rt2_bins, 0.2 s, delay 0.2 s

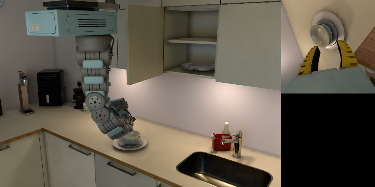R 592 253 1084, 48 21 -85, -77 -38 -52, 56. Base. Camera -694 -892 1789, 76 60 -26, 62 -79 -1

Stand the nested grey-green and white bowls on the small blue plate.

1 128 128 128 128 128 128 102 128 128 128
